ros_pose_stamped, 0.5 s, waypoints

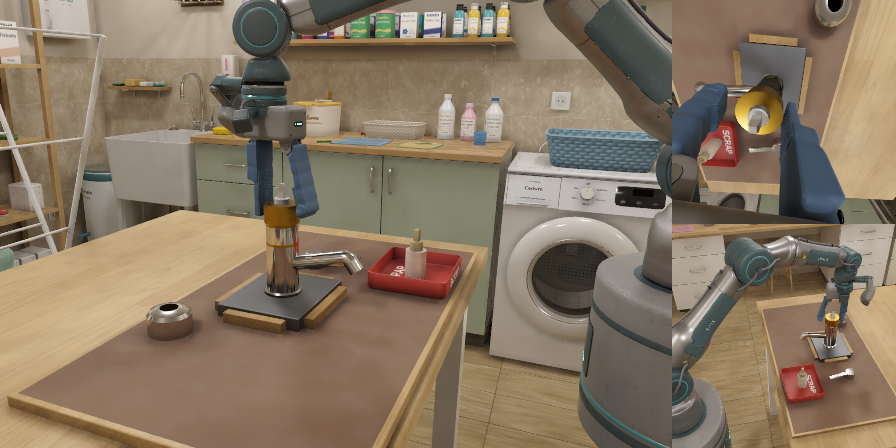R 578 373 162, 0 0 -100, 100 0 0, 66. Camera 49 972 354, 54 -80 -26, -83 -56 1
pose: {position: {x: 0.5784, y: 0.3725, z: 0.1621}, orientation: {x: -0.707, y: -0.707, z: -0.001, w: 0.001}}
gripper: {position: 0.0661}

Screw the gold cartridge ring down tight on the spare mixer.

pose: {position: {x: 0.5666, y: 0.3969, z: 0.1612}, orientation: {x: -0.279, y: -0.960, z: -0.001, w: 0.001}}
